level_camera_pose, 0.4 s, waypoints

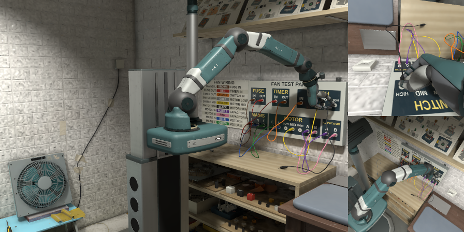R 723 153 1442, 92 38 8, -39 90 19, 1, tips 15 35 124, 16 58 125, 6 44 65. Base. Camera 457, 0 14 99, 100 1 0
R681538611592538508461590519001t500500500i500500500m500500500 B500500500

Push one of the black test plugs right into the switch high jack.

R681538611592538508461590518000t500505499i501495498
